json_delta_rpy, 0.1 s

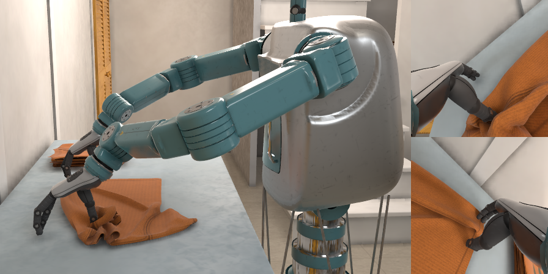R 638 -204 798, -2 0 -100, 100 0 -2, 58, tips 15 11 124, 21 83 126, 4 83 125. L 621 167 799, 7 1 -100, -98 -18 -7, 96, tips 16 9 123, 22 -105 124, 4 -106 125. Base. Camera 411 1287 1247, -8 -97 -22, -100 8 1

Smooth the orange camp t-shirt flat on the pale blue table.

{"right": {"grip": 0.61}, "left": {"position": {"x": 2.8, "y": 0.8, "z": 0.4}}}
